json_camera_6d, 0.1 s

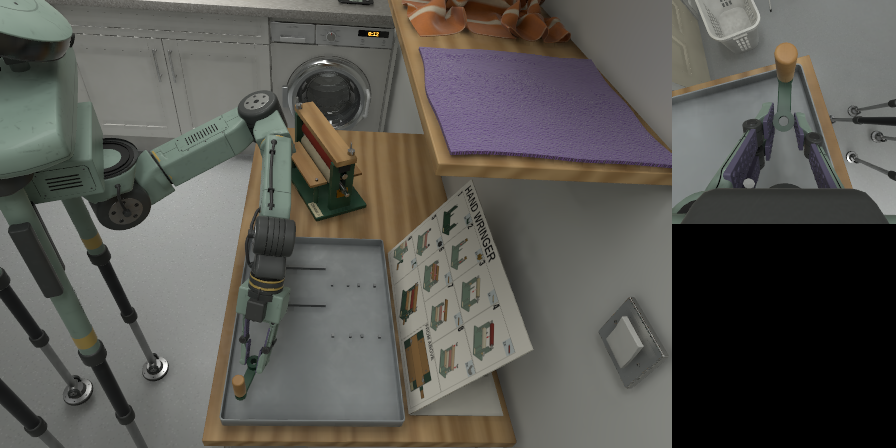R -156 254 863, -19 95 27, -96 -23 13, 24. Base. Camera 890, 7 -70 -71
{"arm": {"position": [-0.156, 0.254, 0.863], "rotation": [-0.188, 0.232, -0.954, -0.964, -0.229, 0.134], "gripper": 0.024}, "base": [0.000, 0.000, 0.000]}

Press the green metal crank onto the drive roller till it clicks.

{"arm": {"position": [-0.156, 0.255, 0.862], "rotation": [-0.188, 0.231, -0.955, -0.964, -0.229, 0.135], "gripper": 0.000}, "base": [-0.011, -0.016, 0.002]}
